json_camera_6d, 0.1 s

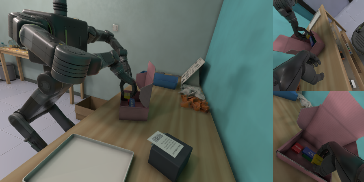R -53 16 782, -12 92 37, 99 9 12, 30, tips 14 24 124, 21 69 125, 4 69 125, -13 68 121, -28 66 110. L -81 -87 1051, 23 89 39, -7 -39 92, 29, tips 15 -25 124, 21 -69 125, 4 -69 125, -13 -70 121, -27 -72 109. Base. Camera 423, 12 -92 -37
{"right": {"position": [-0.053, 0.016, 0.782], "rotation": [-0.081, -0.378, 0.922, 0.989, 0.085, 0.122], "gripper": 0.030, "thumb": [0.014, 0.024, 0.124], "index": [0.021, 0.069, 0.125], "middle": [0.004, 0.069, 0.125], "ring": [-0.013, 0.068, 0.121], "little": [-0.028, 0.066, 0.110]}, "left": {"position": [-0.081, -0.087, 1.051], "rotation": [-0.971, 0.236, 0.027, -0.068, -0.386, 0.920], "gripper": 0.029, "thumb": [0.015, -0.025, 0.124], "index": [0.021, -0.069, 0.125], "middle": [0.004, -0.069, 0.125], "ring": [-0.013, -0.070, 0.121], "little": [-0.027, -0.072, 0.109]}, "base": [0.000, 0.000, 0.000]}

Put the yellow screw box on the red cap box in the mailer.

{"right": {"position": [-0.037, 0.001, 0.839], "rotation": [-0.083, -0.381, 0.921, 0.989, 0.083, 0.124], "gripper": 0.015, "thumb": [0.014, 0.035, 0.121], "index": [0.020, 0.063, 0.124], "middle": [0.004, 0.066, 0.124], "ring": [-0.012, 0.065, 0.121], "little": [-0.028, 0.065, 0.109]}, "left": {"position": [-0.081, -0.087, 1.051], "rotation": [-0.971, 0.236, 0.027, -0.068, -0.386, 0.920], "gripper": 0.030, "thumb": [0.015, -0.024, 0.124], "index": [0.021, -0.069, 0.125], "middle": [0.004, -0.069, 0.125], "ring": [-0.013, -0.071, 0.121], "little": [-0.027, -0.072, 0.110]}, "base": [0.000, 0.000, 0.000]}
